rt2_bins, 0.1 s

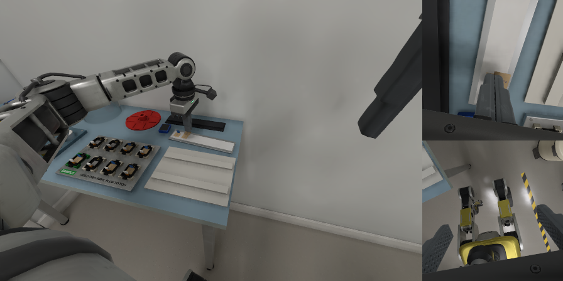R 267 -97 334, 0 0 -100, 0 -100 0, 110. L 501 305 51, 0 0 -100, -99 -12 0, 0. Base. Head 25 42. Camera 116 35 407, 67 31 -67, 42 -91 0

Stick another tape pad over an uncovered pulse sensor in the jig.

0 128 128 128 128 128 128 0 119 142 129 128 128 130 255 128 128 128 128 128
